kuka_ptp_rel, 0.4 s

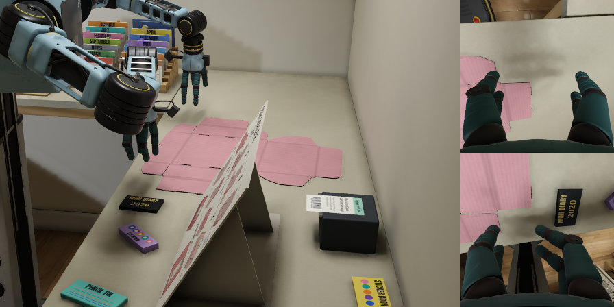R joints 67 38 -90 134 -110 101 18, 277 -108 85, -3 -15 -99, -20 -97 16, 54, tips 19 -66 131, 19 4 129, -19 4 129, -19 -66 131. L joints 40 86 -55 117 72 -81 -70, 388 417 84, 3 15 -99, 20 97 16, 112, tips 19 66 131, 19 -66 131, -19 -66 131, -19 66 131. Torso joints 704. Base. Camera 451 -1452 655, 3 92 -39, 100 -2 3

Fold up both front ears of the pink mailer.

R: PTP_REL {A1 -1.54, A2 0.17, A3 -2.16, A4 -1.52, A5 -3.17, A6 -1.94, A7 -1.04}
R: GRIP(54.3)
L: PTP_REL {A1 -1.64, A2 -1.17, A3 -1.06, A4 -1.16, A5 -1.94, A6 2.04, A7 0.44}
